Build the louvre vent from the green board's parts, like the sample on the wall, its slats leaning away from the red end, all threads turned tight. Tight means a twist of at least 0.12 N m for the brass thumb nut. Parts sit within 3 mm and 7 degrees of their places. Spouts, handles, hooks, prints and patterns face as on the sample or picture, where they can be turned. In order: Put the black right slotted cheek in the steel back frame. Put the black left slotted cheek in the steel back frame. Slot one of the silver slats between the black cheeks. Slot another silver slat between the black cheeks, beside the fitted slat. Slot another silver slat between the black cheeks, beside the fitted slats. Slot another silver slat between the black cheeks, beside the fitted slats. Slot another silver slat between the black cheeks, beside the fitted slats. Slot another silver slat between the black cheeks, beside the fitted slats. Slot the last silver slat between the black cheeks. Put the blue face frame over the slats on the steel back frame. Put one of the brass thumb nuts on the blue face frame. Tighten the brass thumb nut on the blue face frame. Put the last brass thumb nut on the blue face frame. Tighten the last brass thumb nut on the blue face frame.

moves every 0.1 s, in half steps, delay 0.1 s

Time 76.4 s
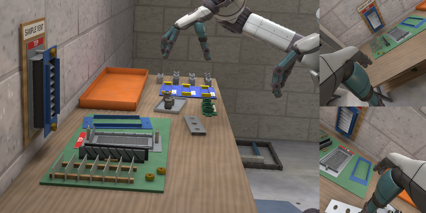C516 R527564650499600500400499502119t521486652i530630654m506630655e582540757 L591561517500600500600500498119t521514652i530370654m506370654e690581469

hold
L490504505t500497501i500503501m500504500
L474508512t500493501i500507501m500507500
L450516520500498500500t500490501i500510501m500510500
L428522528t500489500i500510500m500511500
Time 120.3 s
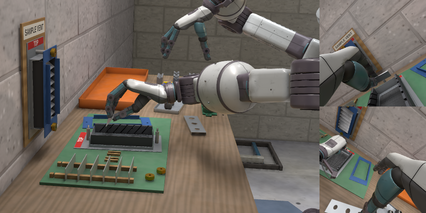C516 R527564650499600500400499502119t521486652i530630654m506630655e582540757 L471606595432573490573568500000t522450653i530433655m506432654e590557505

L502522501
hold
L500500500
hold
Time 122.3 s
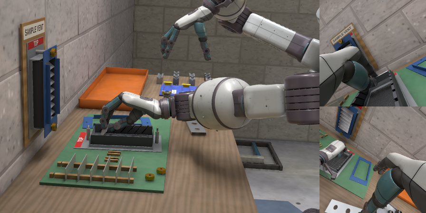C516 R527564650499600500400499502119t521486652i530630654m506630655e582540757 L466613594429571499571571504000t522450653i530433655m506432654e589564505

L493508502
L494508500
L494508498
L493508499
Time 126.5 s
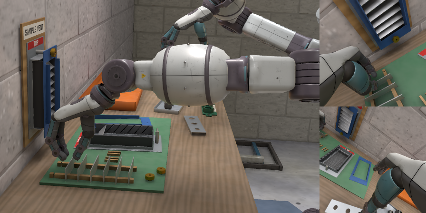C516 R527564650499600500400499502119t521486652i530630654m506630655e582540757 L449612532493600500600507495011t522457653i530426655m506426654e591551507

hold
L500512500
L500522500
L500526500
L500520500
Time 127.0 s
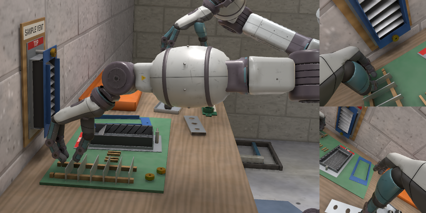C516 R527564650499600500400499502119t521486652i530630654m506630655e582540757 L449616532493600500600507495011t522457653i530426655m506426654e590552507

L501512498
hold
hold
Lt500499500i500503500m500501500
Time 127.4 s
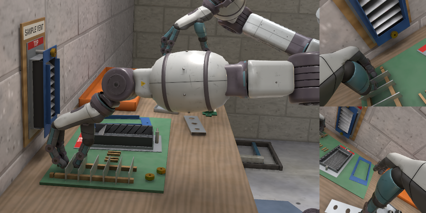C516 R527564650499600500400499502119t521486652i530630654m506630655e582540757 L449618532493600500600507495011t522457653i530426655m506426654e590553506

Lt500496500i500506500m500505500
hold
Lt499496500i500507499m500505500
Lt499497500m500505500
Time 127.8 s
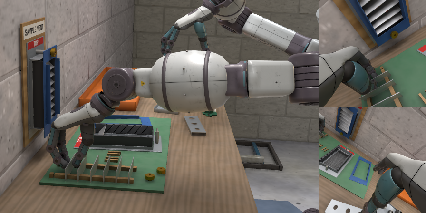C516 R527564650499600500400499502119t521486652i530630654m506630655e582540757 L449618532493600500600507495002t522454653i530432655m506431654e590553506

Lt500497500m500505500
Lt500498499i499502499m500500499
Lt501494498i499504499m500500499
Lt501490496i499507497m500501498
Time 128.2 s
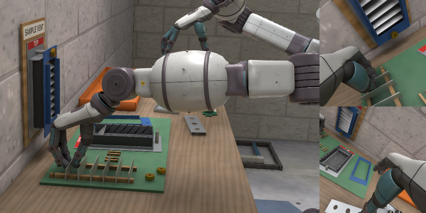C516 R527564650499600500400499502119t521486652i530630654m506630655e582540757 L449618532493600500600507495000t521453653i530434655m506433654e590553506

hold
Lt501490497i500508497m500503499
hold
hold
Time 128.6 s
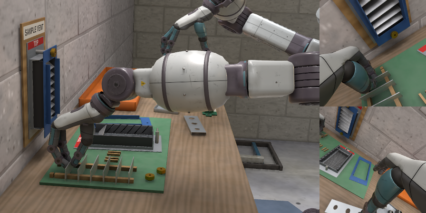C516 R527564650499600500400499502119t521486652i530630654m506630655e582540757 L449618532493600500600507495000t521452652i530434654m506433654e590553506

L500482500
L500462503
L505436512500500503500
L513428525499498507500
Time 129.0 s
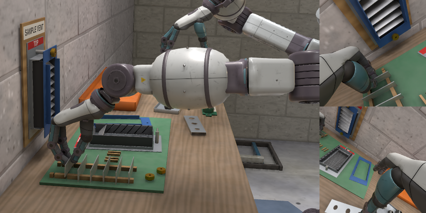C516 R527565650500600500400500502119t521486652i530630654m506630655e582540757 L449610533492600500600508495000t521452653i530435654m506433654e591549506

L528444553497496516500
L542476582497496524500e543474469
L549494599498496530500e542486467
L551502600498496530500e529496475
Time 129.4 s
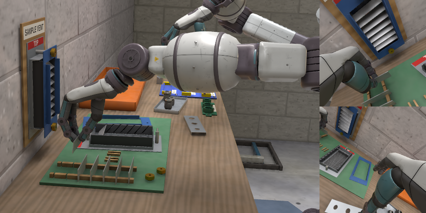C516 R527564650500600500400500502119t521486652i530630654m506630655e582540757 L456602548475597497597525498000t521452653i530435654m506433654e599543501

L551502603498498530500e520508480
L549504602496496531500e507524485
L547502602498496533500
L548502600498496533500
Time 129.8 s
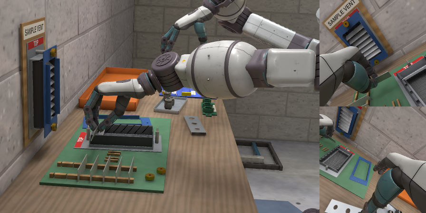C516 R527564650499600500400499502119t521486652i530630654m506630655e582540757 L466602571453588494588547499000t521452653i530435654m506433654e601547498

L546502596498496530500
L543504593496496529500
L534512577497496524500
L524520558500496518500
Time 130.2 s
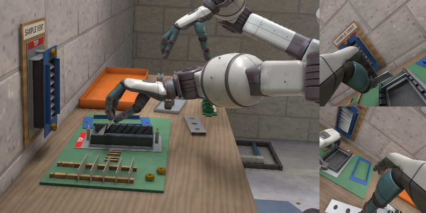C516 R527564650499600500400499502119t521486652i530630654m506630655e582540757 L475602590435576491576565500000t521452653i530435654m506433654e595552502

L512528532499498510500
L505532512
L500520500499500502500
hold
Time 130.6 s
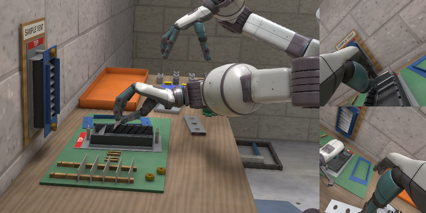C516 R527564650499600500400499502119t521486652i530630654m506630655e582540757 L476607595431572490572569501000t521452653i530435654m506433654e591555505

L500500500
hold
hold
L496502502502496501500
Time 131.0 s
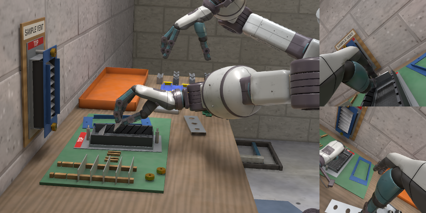C516 R527564650499600500400499502119t521486652i530630654m506630655e582540757 L476607595431572490572569501000t521452653i530435654m506433654e591555505

L495506503503492503500
L493508502
L492508501
L493508502
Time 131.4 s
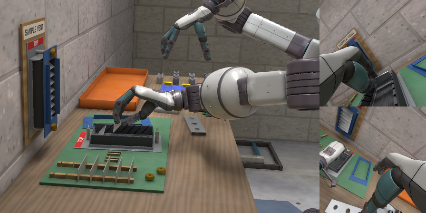C516 R527565650499600500400499502119t521486652i530630654m506630655e582540757 L475609595431571489571570504000t521452653i530435654m506433654e589556507

L495508503
L495508503503502500500
L494508500504502501500
L494508495507504501500
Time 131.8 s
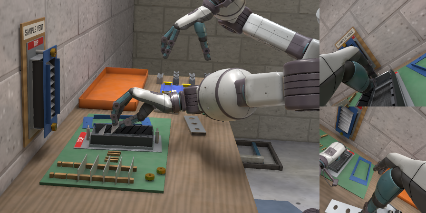C516 R527564650499600500400499502119t521486652i530630654m506630655e582540757 L473611596431571490571570505000t521452653i530435654m506433654e589557507

L494508492508506499500
L494506492507506501500
L494506495506506500500
L494508500
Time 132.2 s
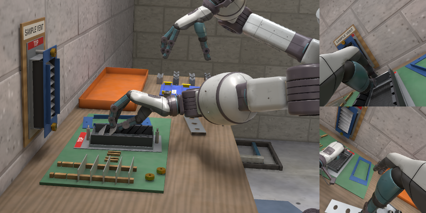C516 R527564650499600500400499502119t521486652i530630654m506630655e582540757 L472612595430572496571570505000t521452653i530435654m506433654e591559504

L493508502
L494508500
L493508499
L493508499
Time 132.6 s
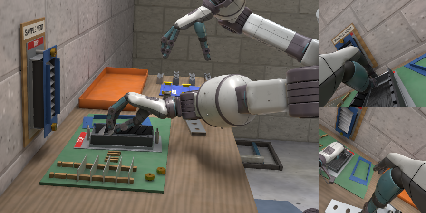C516 R527564650499600500400499502119t521486652i530630654m506630655e582540757 L471614595431572497572569505000t521452653i530435654m506433654e590560505

L494508500
L494506500
L494506500
hold
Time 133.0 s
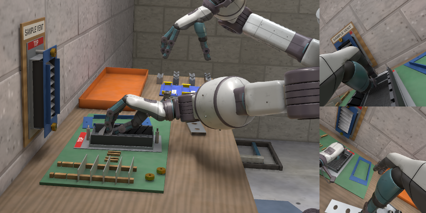C516 R527564650499600500400499502119t521486652i530630654m506630655e582540757 L469615595431572497572569505000t521452653i530435654m506433654e589561506

hold
L500500500
hold
Lt501493498i500505498m500502499
Lt500498499i500502499m500501499
Lt500501500i500499500m500499500
hold
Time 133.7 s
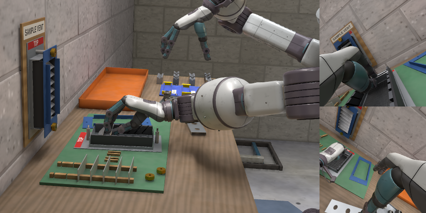C516 R527564650499600500400499502119t521486652i530630654m506630655e582540757 L469616595431572497572569505000t521453653i530434654m506432654e589561506

Lt500501500i500499500m500499500
Li500499500m500499500
Lt500503500i500497500m500497500
Lt500504500i500496500m500496500
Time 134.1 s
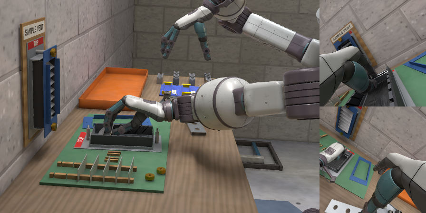C516 R527564650499600500400499502119t521486652i530630654m506630655e582540757 L469616595431572497572569505002t521454653i530432654m506431654e589561506

Lt500503500
Li500496500m500497500
hold
hold
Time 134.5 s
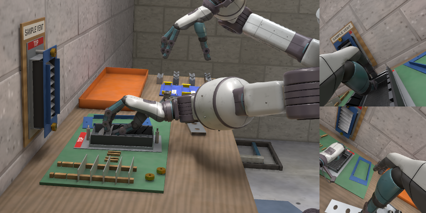C516 R527564650499600500400499502119t521486652i530630654m506630655e582540757 L469616595431572497572569505010t521457653i530427654m506426654e589561506

hold
L506486500
L513468498e512492489
L514450483501500496500
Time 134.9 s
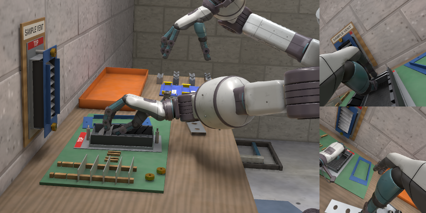C516 R527565650499600500400499502119t521486652i530630654m506630655e582540757 L471611594431572498572569505010t521457653i530427654m506426654e590560505

L512444465499502489500
L494460437500504479500
L478484412501504472500
L469494399499504467500
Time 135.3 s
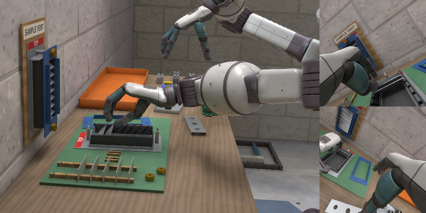C516 R527564650499600500400499502119t521486652i530630654m506630655e582540757 L469605579444583499583556503010t521457653i530427654m506426654e599552498

L466496399499506467500
L468494400501504469500e525460493
L469494401501504469500e516462500
L469494401498504469500e502466510
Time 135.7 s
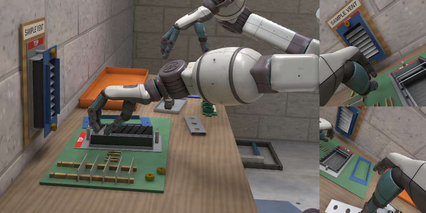C516 R527564650499600500400499502119t521486652i530630654m506630655e582540757 L463605557465594500594535500010t521457653i530427654m506426654e604544496

L468494400498504469500e490472518
L468498403498504469500e483486520
L468502409499504470500e474504520
L477516429500504476500
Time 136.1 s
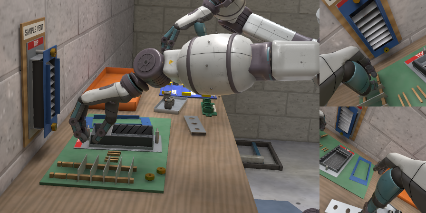C516 R527564650499600500400499502119t521486652i530630654m506630655e582540757 L458604539484599501599516497010t521457653i530427654m506426654e601541500

L487534451499502483500
L493538475
L497534492498500499500
L500522500
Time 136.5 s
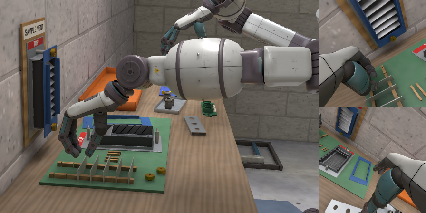C516 R527564650499600500400499502119t521486652i530630654m506630655e582540757 L457612532492600501600508496010t521457653i530427654m506426654e597545502

hold
hold
hold
L501510498
L500520497
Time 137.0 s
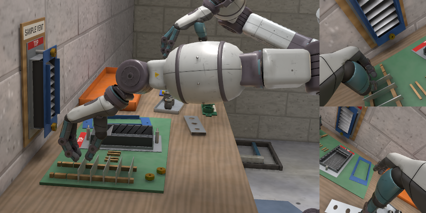C516 R527564650499600500400499502119t521486652i530630654m506630655e582540757 L457613532492600500600508496010t521457653i530427654m506426654e597545502

L498524499498502499500
L500520500
L500514500
hold
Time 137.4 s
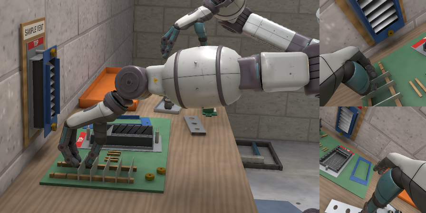C516 R527565650499600500400499502119t521486652i530630654m506630655e582540757 L457618532493600500600507495010t521457653i530427654m506426654e597547502

hold
Lt500499500i500501500m500501500
Lt500496500i500504500m500504500
hold
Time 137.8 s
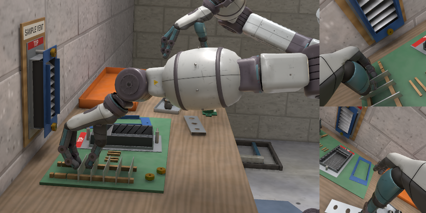C516 R527564650499600500400499502119t521486652i530630654m506630655e582540757 L457618532493600500600507495010t521457653i530427654m506427654e597547502

Li500505500m500504500
Lt500497500i500505500m500505500
Li500505500
Lt500497500i500502500m500504500
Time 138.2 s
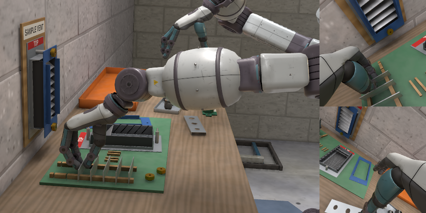C516 R527564650499600500400499502119t521486652i530630654m506630655e582540757 L457618532493600500600507495000t521453653i530433655m506433655e597547502

Lt501498499i499502499m500500499
Lt501493498i499505498m500501499
Lt501489496i499507497m500502498
hold
